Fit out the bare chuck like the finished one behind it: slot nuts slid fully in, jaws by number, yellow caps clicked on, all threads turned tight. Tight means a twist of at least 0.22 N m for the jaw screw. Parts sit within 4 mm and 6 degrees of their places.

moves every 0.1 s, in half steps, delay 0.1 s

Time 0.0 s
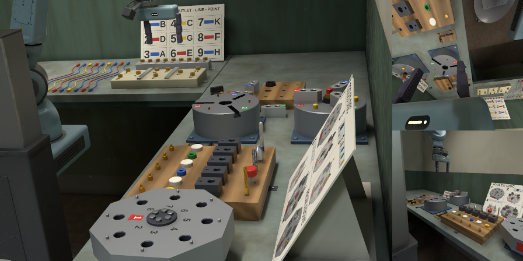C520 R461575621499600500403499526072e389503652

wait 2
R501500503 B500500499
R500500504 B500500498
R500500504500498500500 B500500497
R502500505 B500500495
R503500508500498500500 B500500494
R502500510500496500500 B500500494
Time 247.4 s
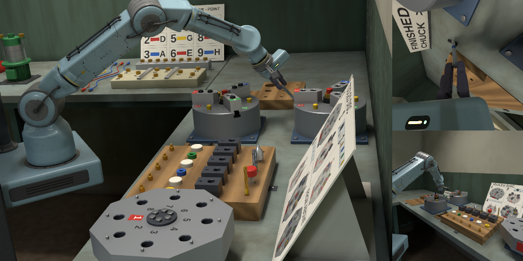C520 R555632684553583519424556468009e458559647

R501468503
R500464500
R500468500
R500482500
hold
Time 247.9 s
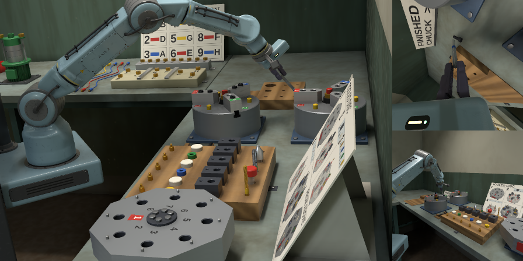C520 R556624684553583519424556468009e456556647

hold
hold
hold
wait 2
R498486499
R496466498
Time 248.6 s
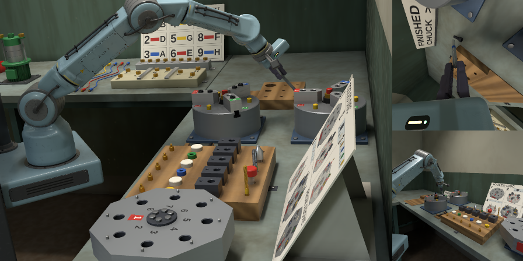C520 R556623684553583519424556468009e456556646

R490438497499500502500
R483420489499502506500
R469412469499512515500
R458418445503528526500
R453430428513554531500
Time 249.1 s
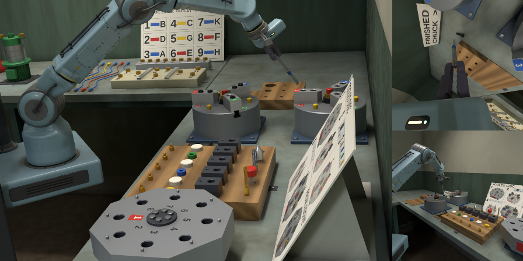C520 R550605679547587515417549473009e451550646

R456442418521578533500
R462460416524592532500
R470478418523598530500
R474494418521600526500
R476504419519602525500
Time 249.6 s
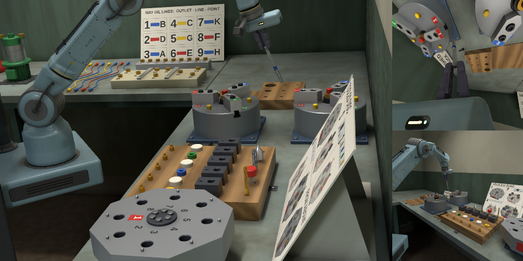C520 R539594655526597504421519558009e445543643

R472508421517602524500
R469510424513604524500
R465506427509602522500
R466506429508602520500
R469504428505604516500e500502482
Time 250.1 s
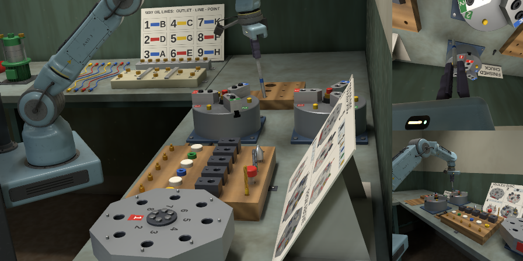C520 R531595635507600500502500600009e445544641

R472502430504606513500
R480502432503606508500
R487504433501606503500
R492508431502604501500
R495514430502604501500
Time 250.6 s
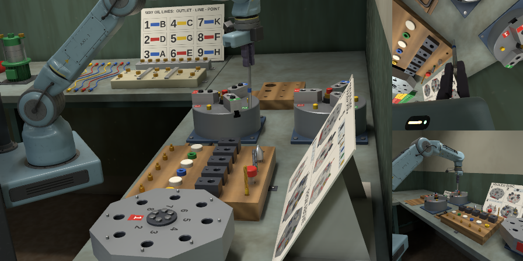C520 R525596618501600500580500560009e445544637

R501522431500604500500
R504526433499602497500
R508530435500604496500
R508532439500606496500
R508530448498602495500
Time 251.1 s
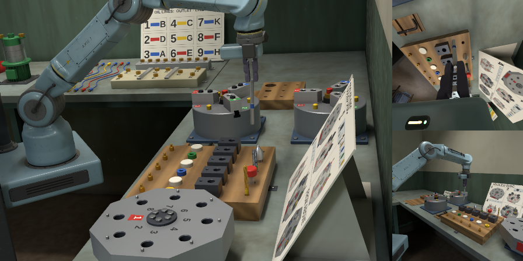C520 R526603600502600499594498466009e450549634

R507530454496596496500
R509528464496582496500
R509524478496560496500
R504522487496534498500
R502524492498514499500
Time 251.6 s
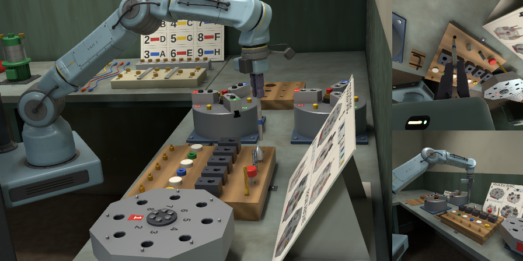C520 R528610590503600493546492411009e455556634

R502526496
R500522500
R499514502500500500500
R500504500
hold
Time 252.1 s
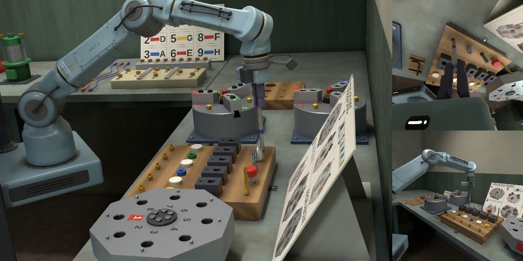C520 R528616589503600492543491410009e456557635

hold
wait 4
R500502500
R500506500
R500508500502500501500
R498508499
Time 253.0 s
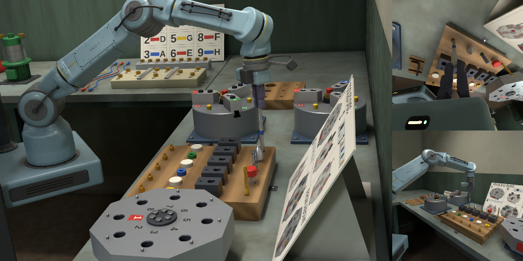C520 R528616589503600492543492410009e457558635

R498510499
R500510500
R500512500
R500510500
R500510500
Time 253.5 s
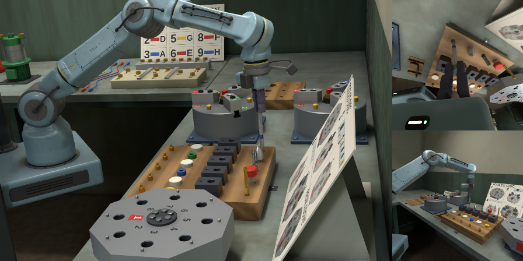C520 R528620589503600493543492410009e457558635

R500510500
R500510500
R500510500
R500510500
R499510502
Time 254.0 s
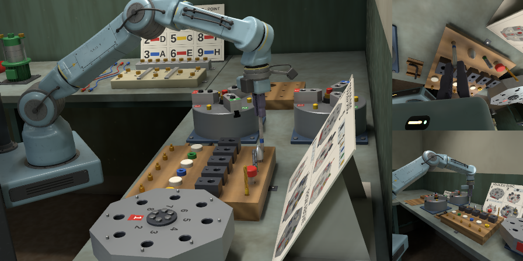C520 R528622589503600493543492410009e458559635

R499510502
R500510500
R500510500
R500510500
R500510500
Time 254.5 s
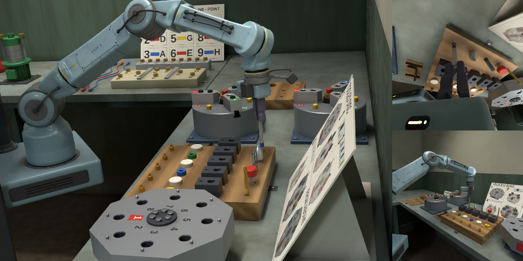C520 R528625589503600493543492410009e458560635

R500510500
R500508500
R500506500
R500506500
R500504500
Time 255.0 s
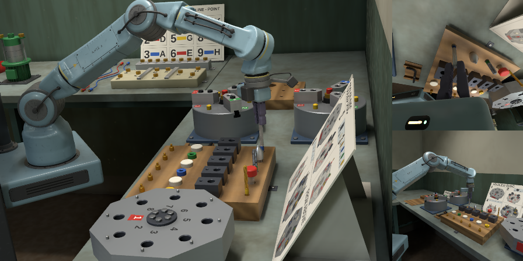C520 R528628589503600493543492410009e459560635

hold
R500500500
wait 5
R500500500500500500512
hold
hold
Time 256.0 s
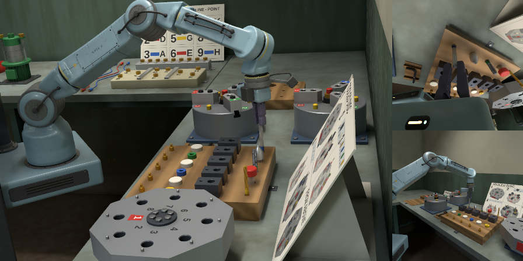C520 R528628589503600493543492410016e459560635

hold
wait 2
R501486498
R501470498
R502456501
R506450510500500500506
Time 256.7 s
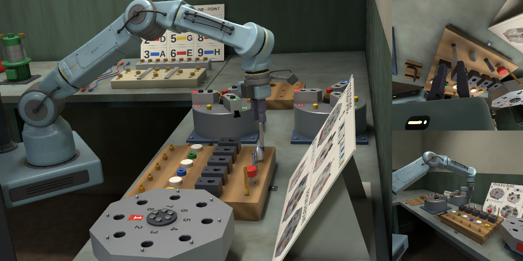C520 R528624589503600493543492410021e458560635

R514460534500496500500
R522480563500488500500
R532496592499468497500
R536504607498446495500
R538506613497424492500
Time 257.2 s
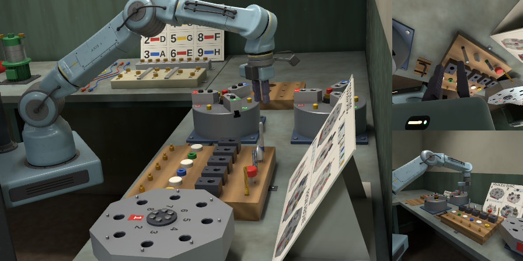C520 R533616602505600493553492416027e457558640

R539504609496410491500
R538502606492404489500
R537504606488406487500
R537508606486406488500
R536508603484406487500
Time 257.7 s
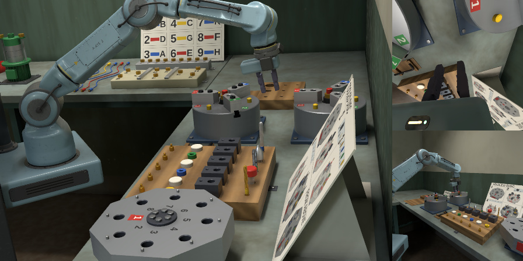C520 R544618632518598497597481483027e455556650

R536510603480408486500
R536512607477406484500
R537518606476408486500
R538524602472408484500
R537532601469408482500
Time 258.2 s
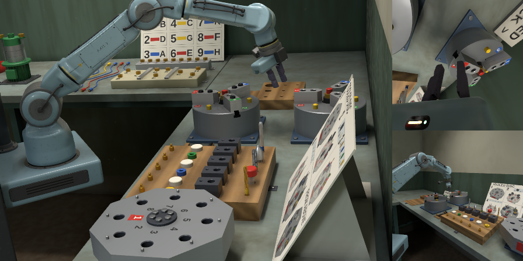C520 R555622663533594501563477575027e458561660

R532540597468414484500
R532558592470424485500
R531572585476438486500
R525578571485462490500
R518576554491484496500
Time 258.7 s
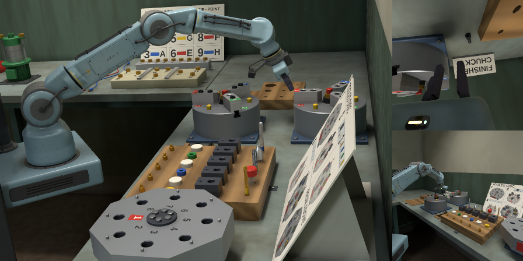C520 R564635687544590504499496600027e463573667

R512560535496494498500
R507536517
R504516506
hold
hold
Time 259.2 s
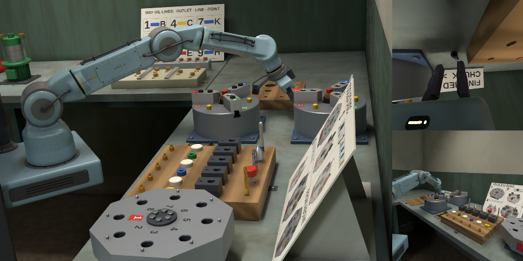C520 R567648696545589504490500600027e466586672

hold
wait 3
R506508501500500496500
R513518502501500494500
R519530503501500489500
R525534504502500487500
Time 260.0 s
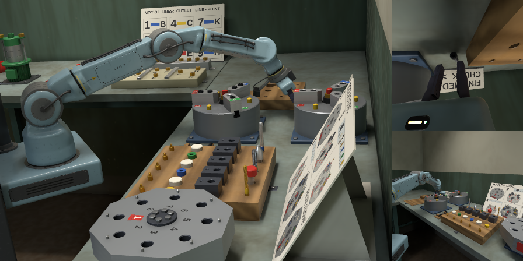C520 R568650696547588505491500600027e467587673

R521532504502500492500
R515524501500502496491
R507510499
R504502497500500500500
hold
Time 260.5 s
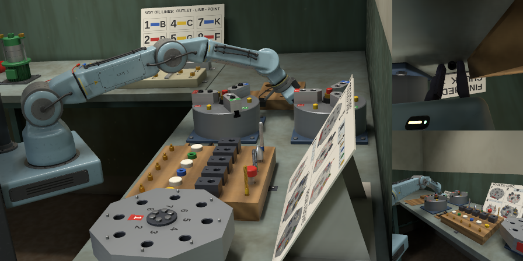C520 R573657696553584505491500600018e469595673

hold
hold
R500500500500500500482
hold
hold
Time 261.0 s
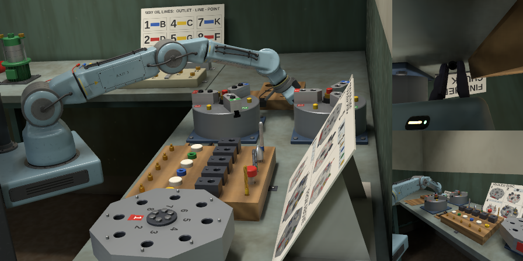C520 R573657696553585505491500600017e469595673

hold
hold
hold
hold
hold
R500488500
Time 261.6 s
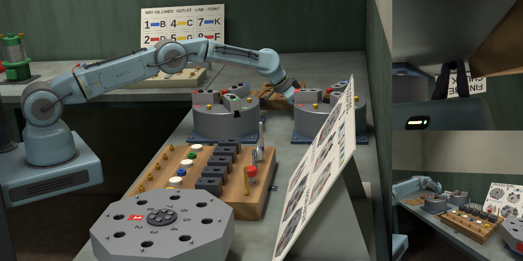C520 R573657696553585505491500600015e469595673

R498472499502500501500
R490448493507504504500
R479430485516510508500
R463416475533520519500
R448410465549532531500
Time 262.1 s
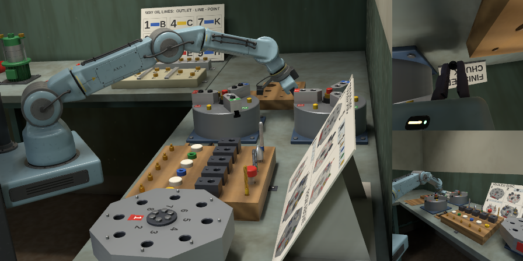C520 R570645694550586510497490599015e467586670

R436414457557540542500
R428420455559542547500
R420434449555542555500
R413446441551542559500
R409456436546542565500
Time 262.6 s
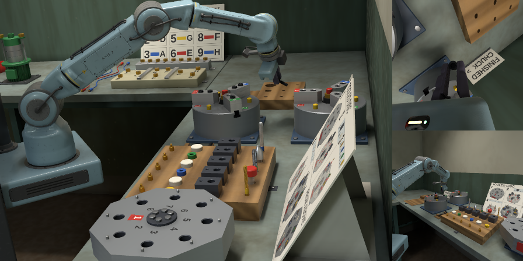C520 R551624681522588542546453575015e461564651

R407464436541540570500
R406468433537540574500e478474428
R407468431531536576500
R411468436524528568500
R421474443517520555500
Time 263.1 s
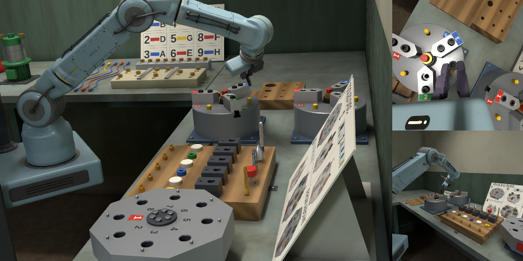C520 R523613662487571569593485532015e452552630

R440490454509510536500
R461510467504504518500
R479522480503502508500
R491524491
R498518499499500502500
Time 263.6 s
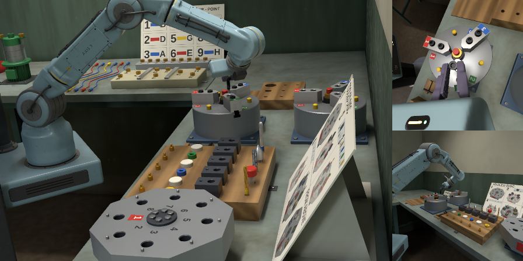C520 R513614655479564574596500527015e448550625

hold
hold
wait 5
R501504498501500498500
R503506499
R503508499503500499500
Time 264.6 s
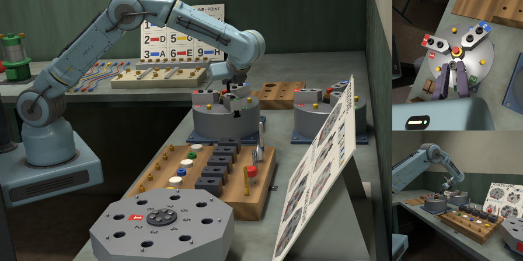C520 R513616655479564574596500527015e449550624

R502508501
R500510500
R500510500
R500510500
R500510500
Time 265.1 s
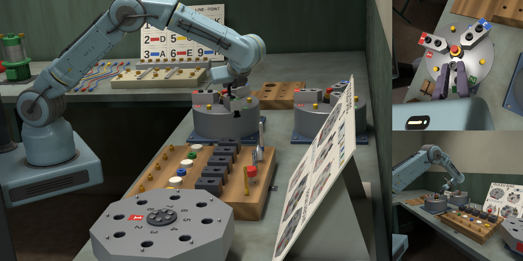C520 R514618655480563575596499527015e450551624

R500512500
R500512500
R500510500
R500510500
R500510500
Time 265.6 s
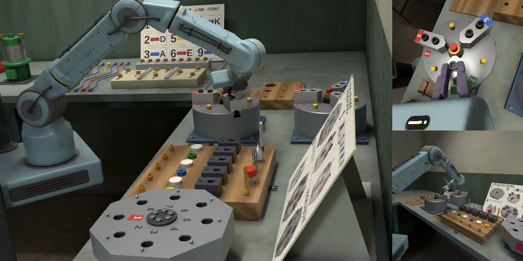C520 R514621655480563575596500527015e451553624

R500510500
R500508500
R500508500
R500506500
R500504500
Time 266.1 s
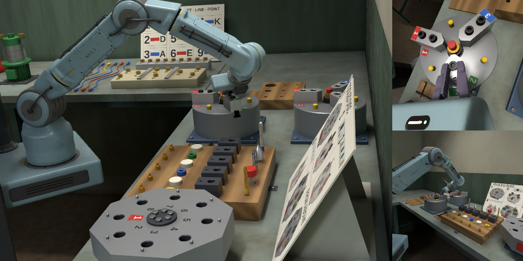C520 R514623655480563575596499527015e451554624

hold
hold
R500500500500500500510
R500500500500500500509
hold
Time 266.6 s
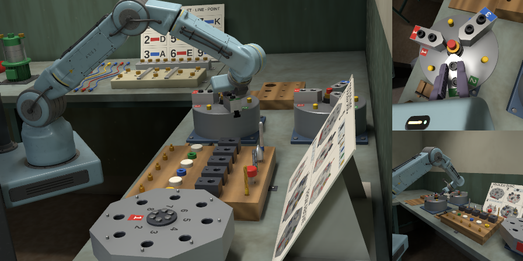C520 R514624655480563575596499527022e452554624

hold
hold
hold
R503488495
R504474487
R503464477497496496500
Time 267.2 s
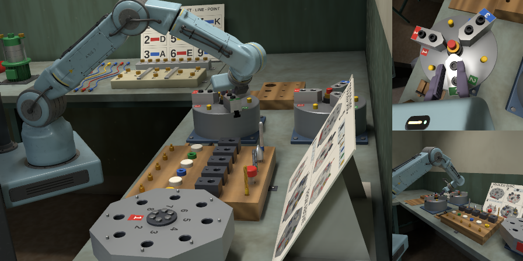C520 R514622654480563575596500527024e452554624

R497466470494492495496
R480490463486480488500
R460518455477466479500
R440538445468448475500
R430550438462432474500
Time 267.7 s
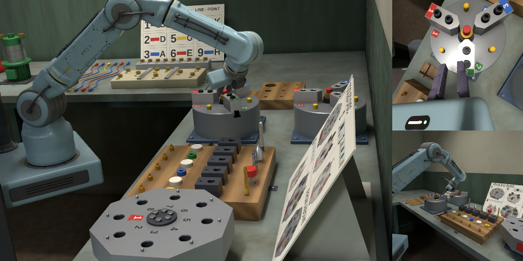C520 R506621642473578556585493552020e446547623

R437572444458422477500
R449588450458418481500
R457588456464426491500
R461580458470438496500
R471556468483464498500
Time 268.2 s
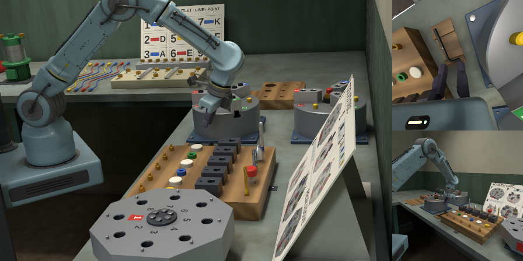C520 R492641629464593507536507593020e445544629

R480532481491484500500
R489514490
R496504498
hold
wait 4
R493504501
